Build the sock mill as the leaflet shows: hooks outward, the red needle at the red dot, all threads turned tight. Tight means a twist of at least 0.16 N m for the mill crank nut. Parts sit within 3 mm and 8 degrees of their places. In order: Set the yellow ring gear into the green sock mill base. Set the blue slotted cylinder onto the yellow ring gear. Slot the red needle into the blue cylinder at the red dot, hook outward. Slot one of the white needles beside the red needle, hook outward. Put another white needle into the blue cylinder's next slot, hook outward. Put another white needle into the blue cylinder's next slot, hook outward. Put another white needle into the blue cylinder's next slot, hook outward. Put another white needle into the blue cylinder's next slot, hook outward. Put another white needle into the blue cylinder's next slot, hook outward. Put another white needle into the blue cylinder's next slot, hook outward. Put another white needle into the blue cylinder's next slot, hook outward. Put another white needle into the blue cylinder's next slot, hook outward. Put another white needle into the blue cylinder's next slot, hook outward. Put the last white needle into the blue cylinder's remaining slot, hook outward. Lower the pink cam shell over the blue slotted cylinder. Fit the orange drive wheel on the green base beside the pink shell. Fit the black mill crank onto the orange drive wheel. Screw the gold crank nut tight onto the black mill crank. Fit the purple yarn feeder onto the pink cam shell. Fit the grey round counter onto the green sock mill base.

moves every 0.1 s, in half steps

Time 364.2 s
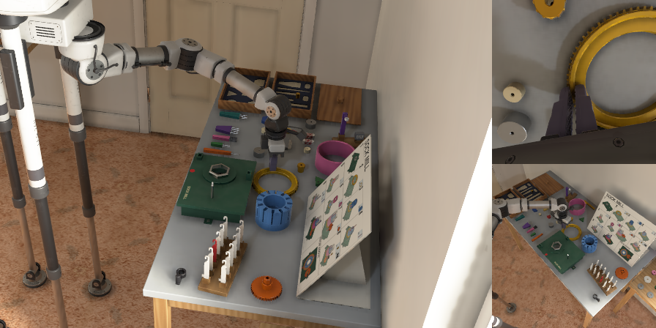C536 R536812676500600500511500401005e462737724

hold
hold
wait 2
R510498501
R520496504
R527494505
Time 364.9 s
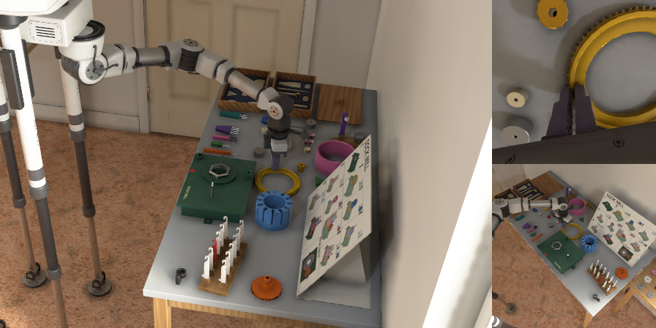C536 R538811676500600500511500401005e463737723

R529488503
R519460503
R506428500
R491404498498502499500
R474396494497508500500
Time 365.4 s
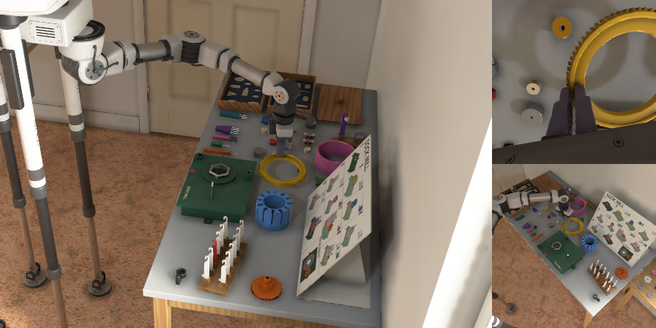C536 R541798676500600500510500401005e464730723

R444418486497522500500
R412448480496534502500e462482547
R393480477497540503500e456500549
R387500475496542502500e451510548
R392512473496542502500
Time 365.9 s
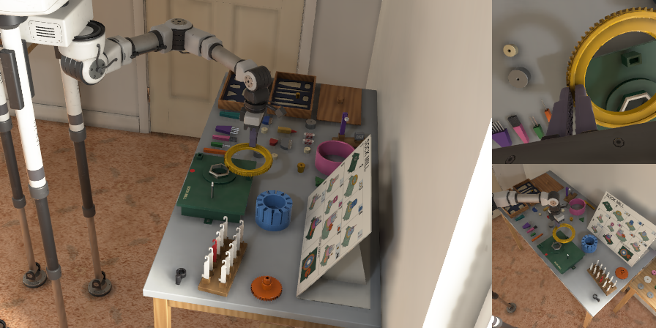C536 R515786670500600498477498403005e454725735

R402516476496538502500
R431522483496526502500
R461524490497514503500
R483516496499506502500
hold
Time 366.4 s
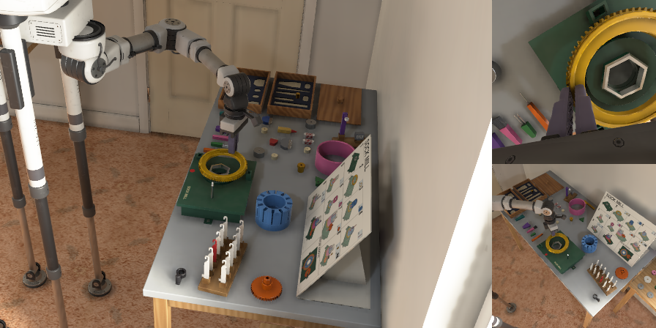C536 R502790667498600496460496408005e448728740

hold
hold
R498500499497500500500
R493502499496500502500
R489502501495500503500
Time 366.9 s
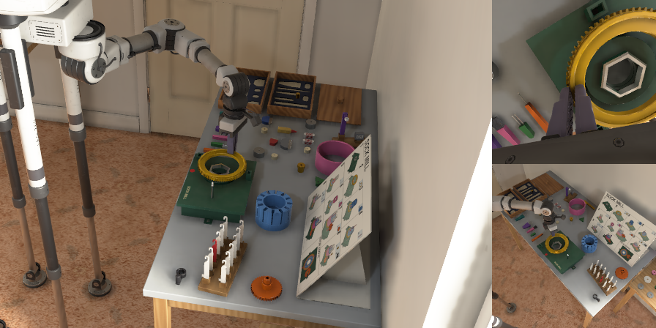C536 R501791667498600494460494408005e447728741

R487502500493500502500
R493504499
R497508500
R500510500499500502500
R500510500
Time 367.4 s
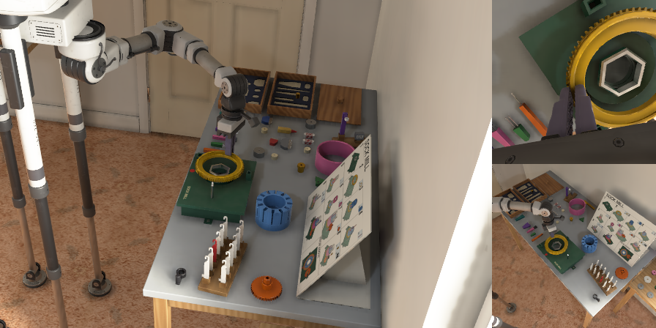C536 R500793667497600491461491409005e445730742

R500510500
R500510500
R500510500
R498512499
R498512499
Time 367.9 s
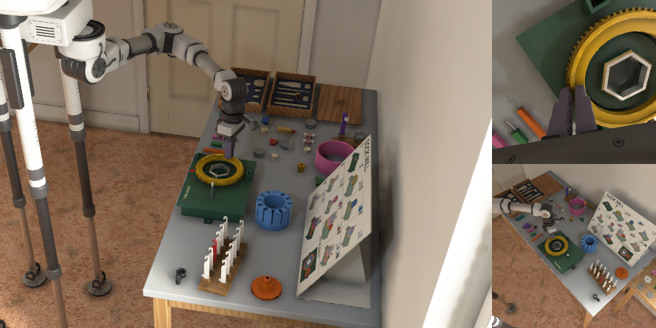C536 R500796667497600491461491409005e445732742

R500510500
R500510500
R500510500
R500510500
R500508500
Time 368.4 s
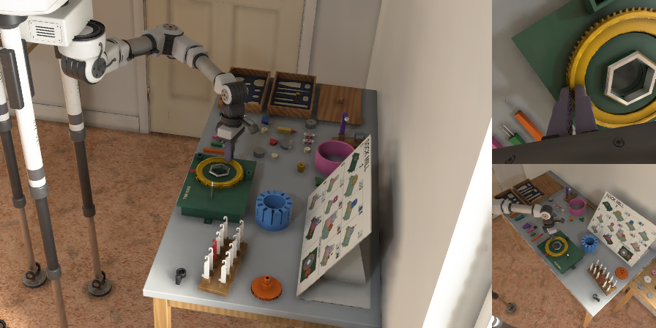C536 R500799667497600491461491409005e445733741

R500506500
hold
hold
R500502500500500500510
R500502500500500500509
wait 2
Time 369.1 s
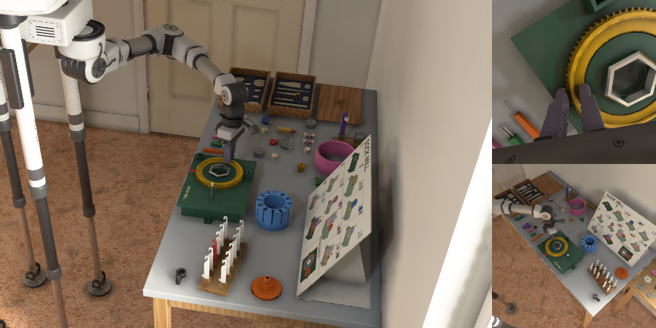C536 R500799667497600492461491409015e445733741

hold
hold
R501494498500498500500
R507478492
R520464477500496500506
R543464453503490500500e554486459
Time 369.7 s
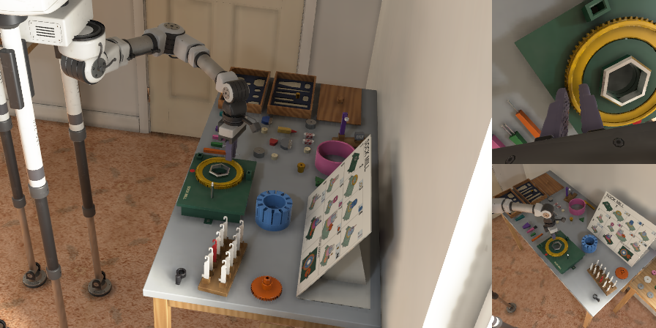C536 R502795665497600491462491408014e447731740

R565472430506486500511e578492430
R578482414506484500500
R582490410506484500509
R582492410505482497500
R584494411505482497505
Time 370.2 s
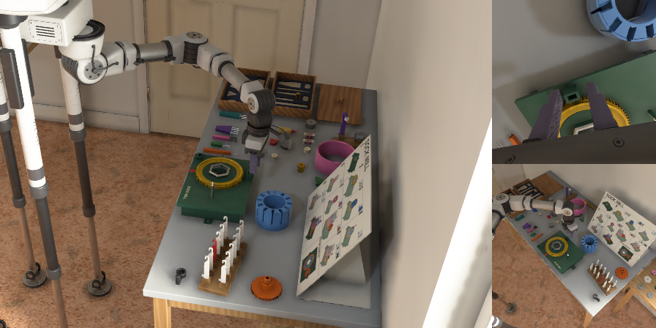C536 R520791645497600496474495403031e469728717

R581498414505484497500
R571504424505486497500
R550512448503490497500
R529518472500494497500
R513514490
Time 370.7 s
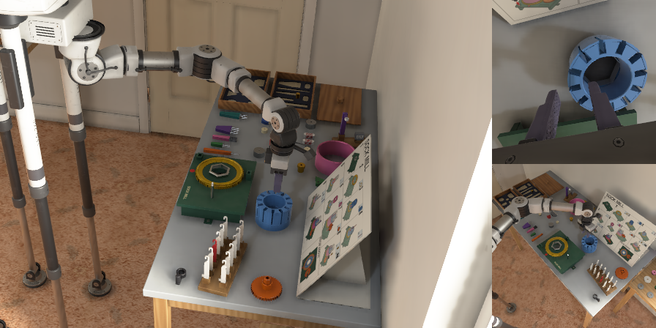C536 R538792626499600500487500401036e479728694

hold
R500500500
hold
R497504500
R493512502
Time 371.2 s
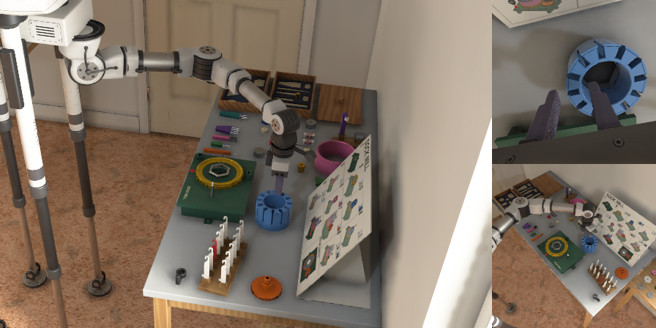C536 R538793626500600499487499401036e479728694

R490522502502498501500
R492534501
R494538500
R499532502
R500522500
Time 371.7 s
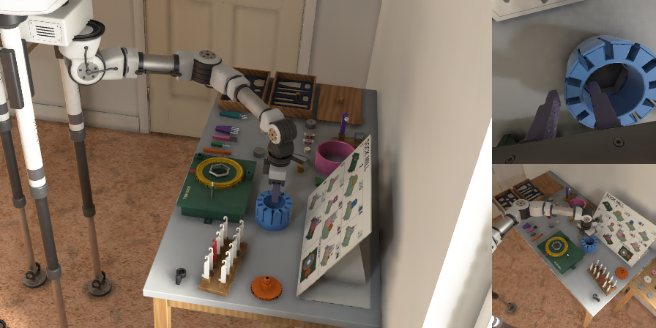C536 R536802626499600500488500401036e478732694

R500512500
hold
R500500500
R500498500498500499464
hold
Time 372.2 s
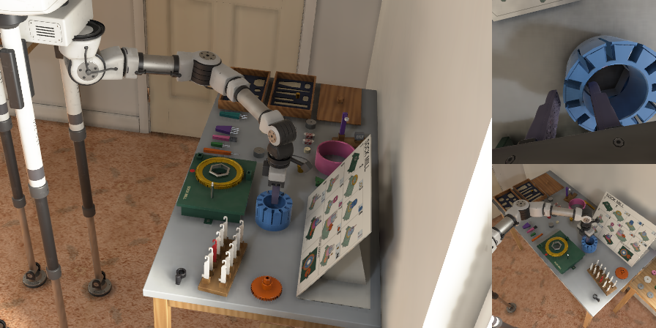C536 R536802626500600500488500401036e478733694

R500500500
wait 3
R500500500500500500500
hold
hold
R500480500
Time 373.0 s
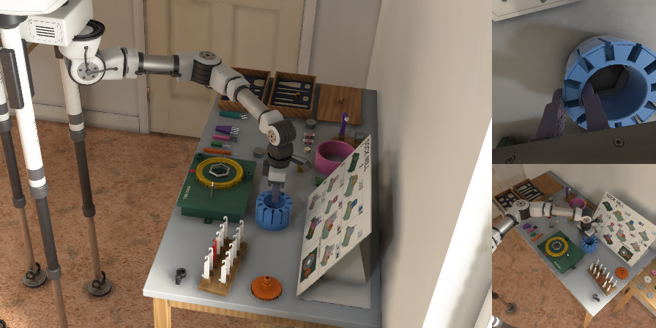C536 R536802626500600500488500401022e478732694

R500456500
R495422503
R483402514e496462526
R459408536e483466557
R435434558
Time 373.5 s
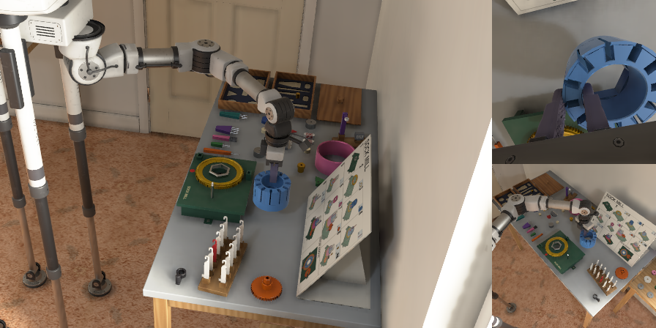C536 R532784630500600500488500401022e477724701

R416466573500502500500
R410486578
R407498581
R407500581
R410504578499502502500
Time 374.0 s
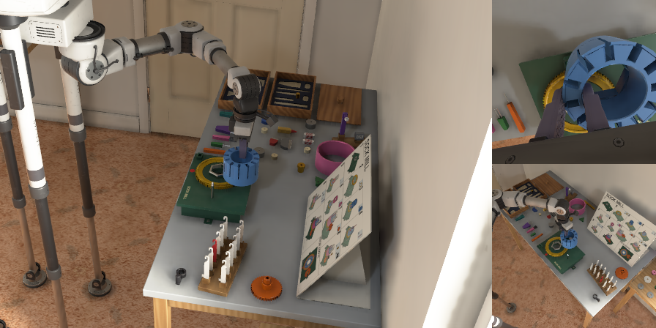C536 R508779650501600500487501401022e462722727

R416508570
R441514550
R465518528e468520525
R485514511e485516511
R496506502499500502500
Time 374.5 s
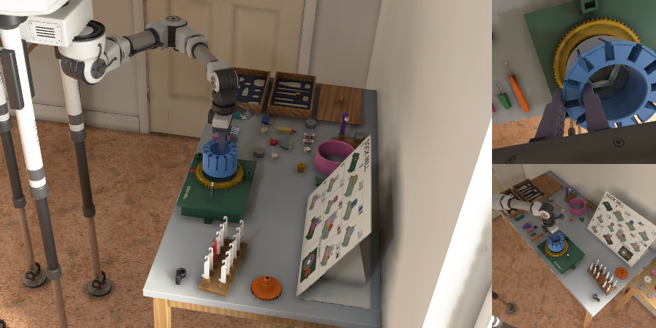C536 R494783662500600500486500401022e449725739

hold
hold
R500498500
R500502500
R500506500497500500500
R500508500
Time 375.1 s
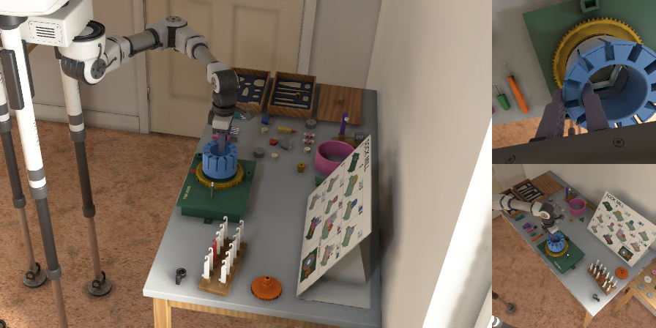C536 R494784662500600500486500401022e449725739

R500508500
R500508500
R500508500
R500510500
R500510500
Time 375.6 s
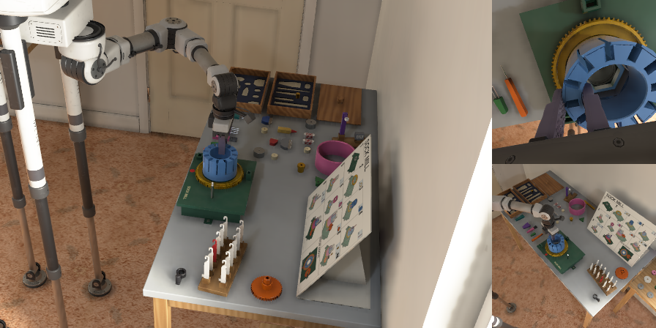C536 R495787662500600500486500401022e449727739

R500506500
hold
hold
R500502500500500500510
hold
hold
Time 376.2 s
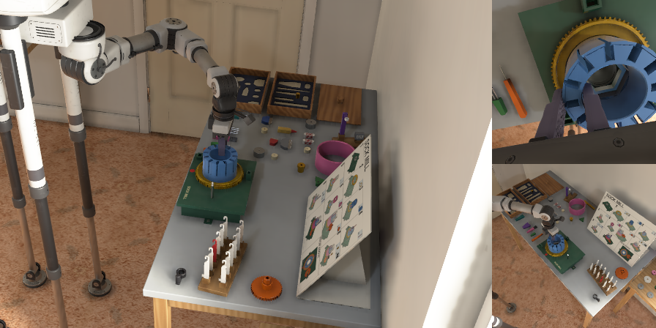C536 R495788662500600500486500401022e449727739

hold
hold
hold
R500494500
R500476500
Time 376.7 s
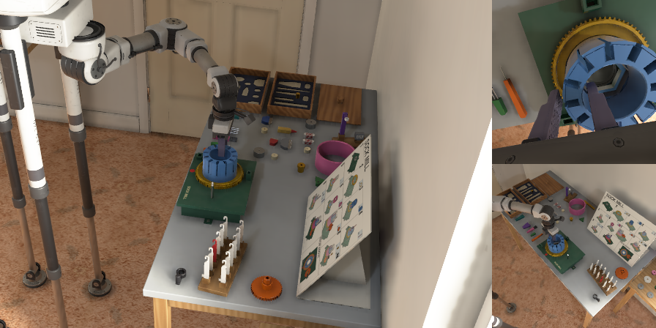C536 R495787662500600500486500401032e449727739

R500458494500496500500
R499454470500476500500
R498460443500452500497
R498476416499430502500
R497490402499416502500e565500430
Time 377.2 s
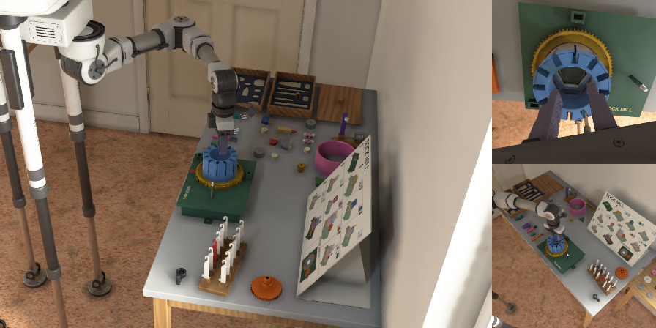C536 R494778648500600500527500404032e457722733

R496498397500410500500e565506424
R498502395500410500496
R498504395499408502500
R498502395499408502500
R496502397500410500500
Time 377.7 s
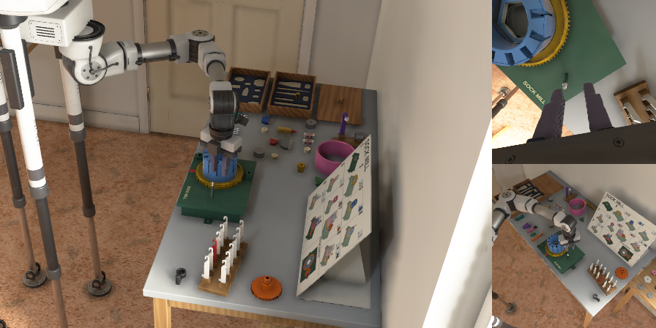C536 R494778622499600500586501449025e473722710

R496502397500410500497
R499502397498408499500
R499502397498408499500e527506404
R496502397500410500500e521508402
R496502397500410500496e515504400
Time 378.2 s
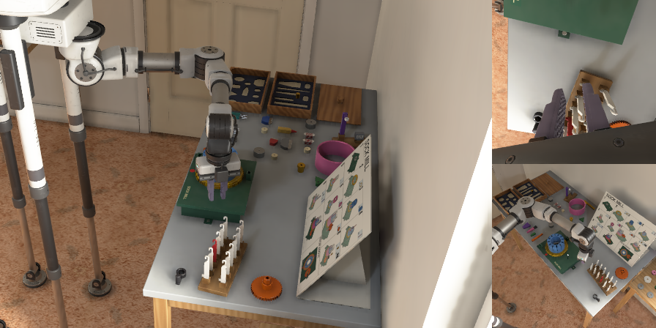C536 R493778592499600500592500538018e482723683

R496502397498408499500e509502397
R498504398498408499500
R498504398500412500500
R498508407500418500500
R498516432498440499500
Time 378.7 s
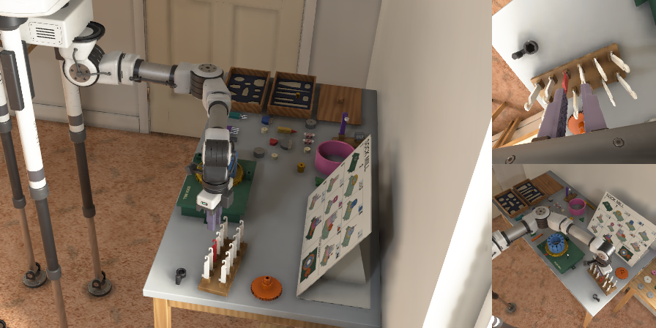C536 R493780567499600501542500591018e482723656

R500522460498464499497
R500516484498484499500
hold
hold
R502498501500500500500
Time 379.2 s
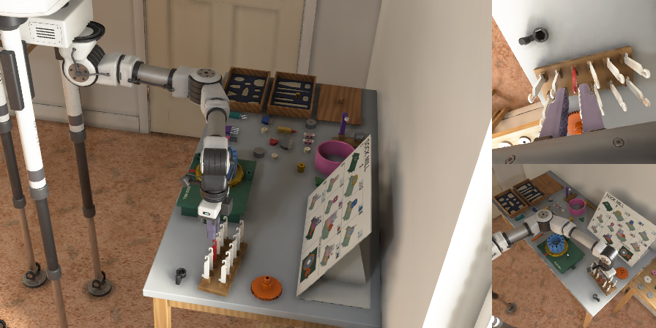C536 R493783562500600500527500596015e481724651

hold
hold
R500502500
R503512500
R504522498500498500500
R504532498
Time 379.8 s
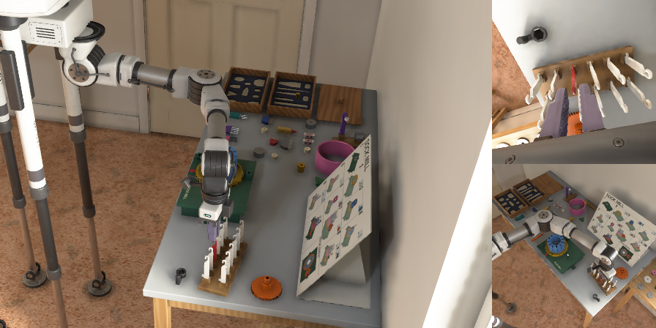C536 R493785562500600500526500597015e481725651

R501536498
R500534500
R500526500
R500512500
hold
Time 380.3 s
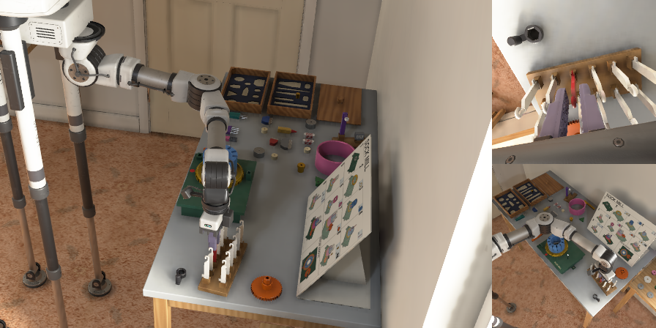C536 R494792562500600500526500597015e481729650

R500500500500500500485
hold
hold
hold
hold
hold
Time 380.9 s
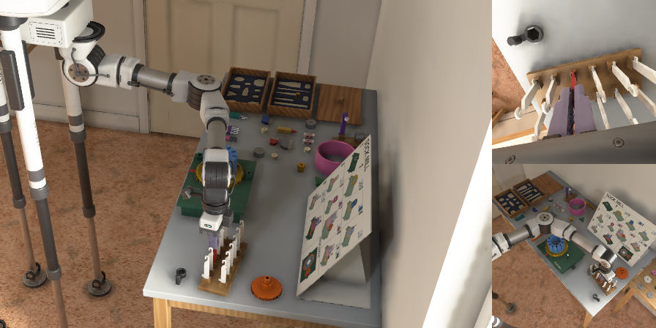C536 R494792562500600500526500597004e481729650

hold
hold
R500480500
R500456500
R499428502
R499410504
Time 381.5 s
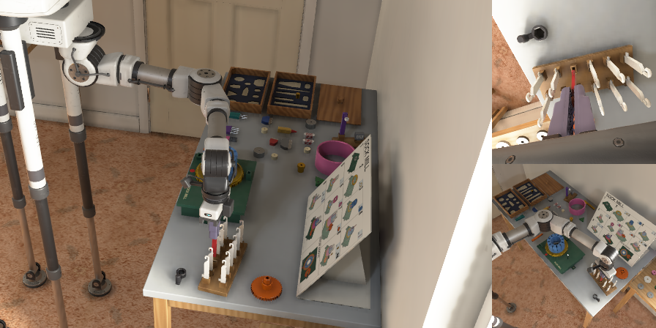C536 R493781562500600500526500597004e481724651

R498394517
R496392539e505454534
R492418574500496500500
R487452607
R486480627502496501500
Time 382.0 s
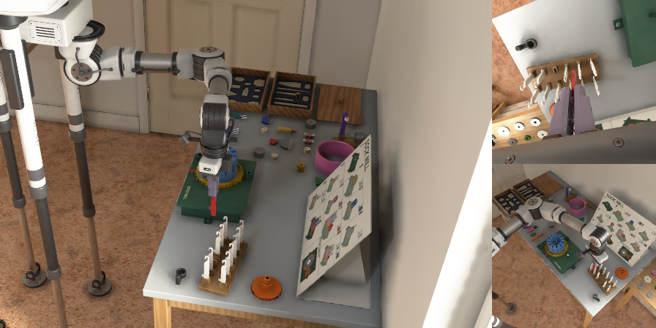C536 R491760580501600499524500597004e483714666

R485492632502494501500
R485498632502494501500
R485498632500496503500e472494631
R485500632500496503500e460482629
R483500633502494501500e450488626
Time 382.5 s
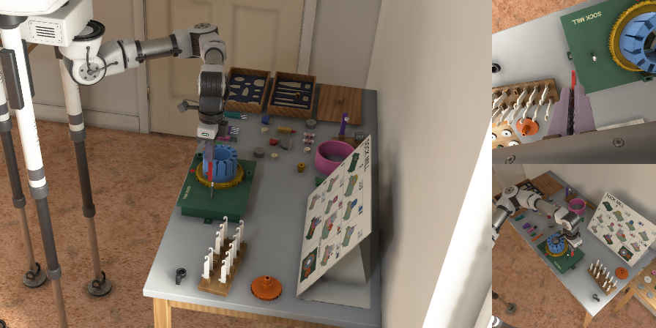C536 R487759612500600499520501598004e477712701

R483498633502494501500e440500622
R485498632502494501500
R486502627
R485504619502496501500
R488514587
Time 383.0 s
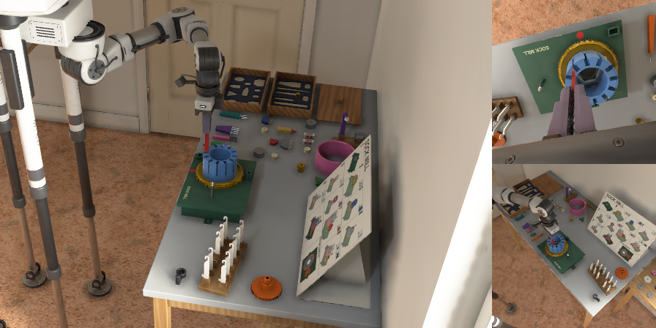C536 R483759649500600500515500599004e458714731

R494520550500498500500
R499516520
R500506506
hold
R500500500
hold
R500504500
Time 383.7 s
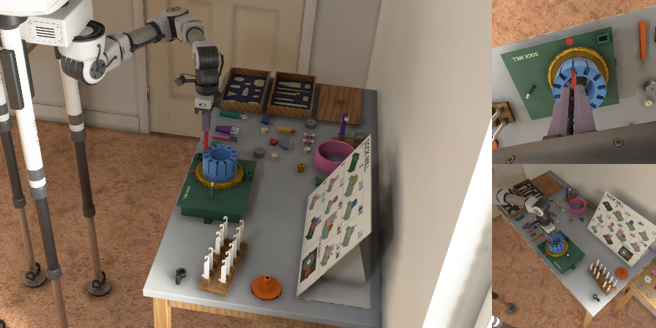C536 R482762653500600500514500599004e452716737

R500508500500498500500
R502510501
R500510500
R500512500
R500512500
